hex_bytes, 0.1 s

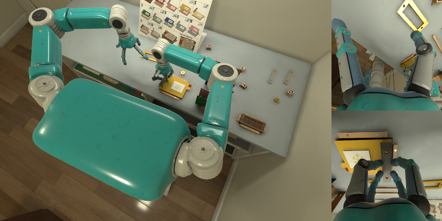R -55 781 484, 0 100 -3, -28 3 96, 26, tips 0 -19 122, 20 0 122, 0 21 123, -20 0 123. L -222 686 578, 0 100 0, 48 0 88, 124, tips 0 69 123, 93 0 111, 0 -69 123, -95 0 110. Base. Camera 845, -6 94 34, 100 6 0

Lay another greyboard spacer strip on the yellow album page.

80680580B800800800E86800800800800800800800800800800800800800800800800800800057800800800800800800800800800800800800800800800
